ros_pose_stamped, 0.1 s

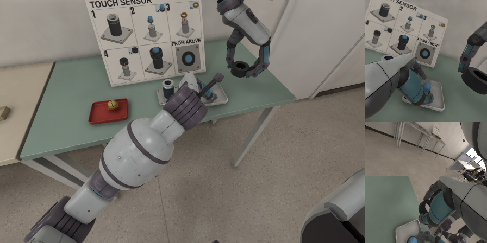R 558 -407 146, 1 0 -100, -85 -52 0, 44, tips 23 24 153, 29 87 154, 5 89 153. L 609 -325 39, 11 -76 -64, -99 -12 -3, 32, tips 21 -22 153, 22 -94 155, 9 -55 93. Base. Camera 244 -34 441, 54 -28 -79, -46 -89 0
right_pose: {position: {x: 0.5582, y: -0.4073, z: 0.1461}, orientation: {x: -0.873, y: 0.488, z: -0.002, w: 0.001}}
right_gripper: {position: 0.0439}
right_thumb: {thumb_x: 0.0225, thumb_y: 0.0240, thumb_z: 0.1533}
right_index: {index_x: 0.0294, index_y: 0.0875, index_z: 0.1541}
right_middle: {middle_x: 0.0054, middle_y: 0.0891, middle_z: 0.1533}
left_pose: {position: {x: 0.6086, y: -0.3247, z: 0.0387}, orientation: {x: 0.672, y: -0.607, z: 0.327, w: 0.271}}
left_gripper: {position: 0.0321}
left_thumb: {thumb_x: 0.0213, thumb_y: -0.0221, thumb_z: 0.1532}
left_index: {index_x: 0.0216, index_y: -0.0944, index_z: 0.1547}
left_middle: {middle_x: 0.0088, middle_y: -0.0548, middle_z: 0.0927}
base: {forward: 0.0000, left: 0.0000, turn_left: 0.000}

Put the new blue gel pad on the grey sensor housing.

right_pose: {position: {x: 0.5581, y: -0.4072, z: 0.1463}, orientation: {x: -0.873, y: 0.488, z: -0.002, w: 0.001}}
right_gripper: {position: 0.0292}
right_thumb: {thumb_x: 0.0215, thumb_y: 0.0420, thumb_z: 0.1503}
right_index: {index_x: 0.0294, index_y: 0.0785, index_z: 0.1531}
right_middle: {middle_x: 0.0060, middle_y: 0.0815, middle_z: 0.1510}
left_pose: {position: {x: 0.6086, y: -0.3246, z: 0.0388}, orientation: {x: 0.672, y: -0.607, z: 0.327, w: 0.271}}
left_thumb: {thumb_x: 0.0214, thumb_y: -0.0220, thumb_z: 0.1532}
left_index: {index_x: 0.0215, index_y: -0.0943, index_z: 0.1547}
left_middle: {middle_x: 0.0088, middle_y: -0.0548, middle_z: 0.0929}
base: {forward: 0.0001, left: 0.0000, turn_left: 0.000}
